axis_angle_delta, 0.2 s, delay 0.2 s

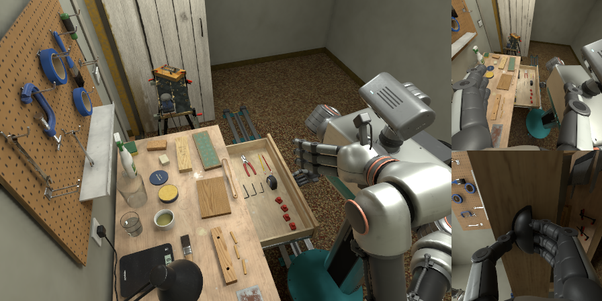R 15 -433 42, 99 -17 -3, -3 0 -100, 16, tips 0 -26 146, 23 9 141, 0 9 141, -23 8 141. L 353 56 878, -15 -89 -43, -99 15 3, 126, tips 0 76 145, 23 -74 147, 0 -74 147, -23 -74 147. Base. Camera 723 381 1318, -25 -66 -71, -92 40 -4

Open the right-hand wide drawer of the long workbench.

right position: -3.4 0.7 0.1; rotation: 0.11 0.99 0.06 1.2; gripper: 0.1; thumb: 0.0 1.0 -0.2; index: 0.0 -1.4 -0.8; middle: 0.0 -1.4 -0.8; ring: 0.0 -1.4 -0.8
left position: -0.3 0.1 0.1; rotation: -0.40 -0.92 0.04 0.1
base: 0.0 0.0 0.0
